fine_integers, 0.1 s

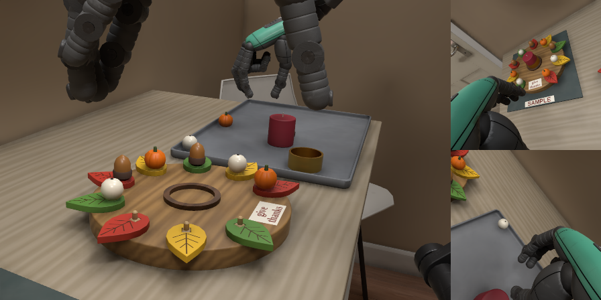R 398 -337 104, 0 0 -100, 99 11 0, 32, tips 15 23 125, 24 70 125, 7 70 125, -10 40 66, -21 39 60. L 440 269 232, 0 0 -100, -100 0 0, 96, tips 15 12 123, 21 -106 124, 4 -106 125, -13 -107 122, -28 -104 102. Base. Camera 416 530 282, 4 -95 -32, -100 -7 6
39806,-33697,10449,-20934,-23401,-21,3231,1453,2297,12459,2390,7007,12517,667,7048,12517,-993,4003,6580,-2140,3916,5957,44012,26933,23201,22209,-22199,-3,9600,1513,1200,12309,2107,-10567,12423,400,-10620,12530,-1250,-10689,12154,-2807,-10442,10219,0,0,0

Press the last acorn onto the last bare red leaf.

36314,-37171,8966,-20934,-23372,0,3266,1464,2281,12461,2386,7049,12514,670,7051,12519,-994,4002,6570,-2087,3919,5944,44013,26926,23205,22215,-22205,-4,9600,1513,1200,12309,2107,-10566,12423,400,-10620,12530,-1250,-10690,12154,-2807,-10442,10219,0,-1,1
